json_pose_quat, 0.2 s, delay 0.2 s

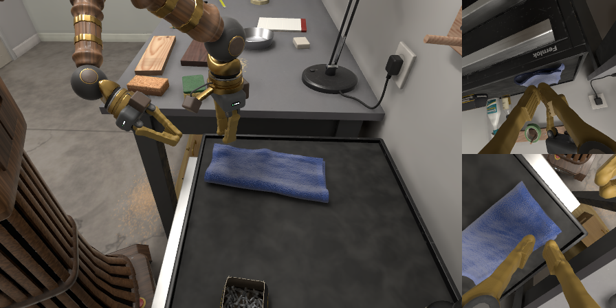R 566 -138 954, 0 4 -100, -5 100 4, 15. L 459 -85 936, 66 -49 -57, 60 80 0, 0. Camera 385 -606 1353, 28 68 -68, 92 -39 -2
{"right": {"position": [0.566, -0.138, 0.954], "rotation": [0.001, 0.028, -0.999, -0.018], "gripper": 0.015}, "left": {"position": [0.459, -0.085, 0.936], "rotation": [0.438, 0.280, 0.842, -0.146], "gripper": 0.000}}

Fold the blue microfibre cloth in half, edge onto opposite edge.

{"right": {"position": [0.575, -0.143, 0.955], "rotation": [-0.014, 0.015, -1.000, -0.022], "gripper": 0.012}, "left": {"position": [0.459, -0.084, 0.936]}}
